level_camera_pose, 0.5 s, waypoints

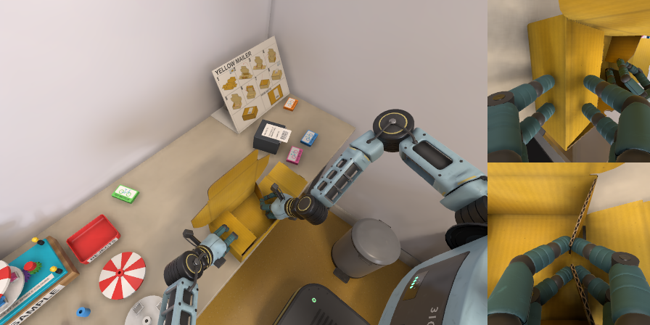R 103 778 389, -49 75 45, 68 0 74, 0, tips 20 -3 130, 19 9 129, -19 12 131, -19 -1 129. L -33 741 247, 39 72 57, 50 -69 53, 30, tips 19 23 131, 19 -23 131, -19 -24 131, -19 24 131. Base. Camera 1595, 2 80 60, 100 -3 0
R526694347451575545568500574000t500500500i500500500m500500500r500500500 L492685312539572557550431553030t500500500i500500500m500500500r500500500 B500500500

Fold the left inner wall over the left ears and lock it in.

R526696347452575544567500574000t498521486i500470481m500467479r500528480 L493687312522584550559448562030m500503500
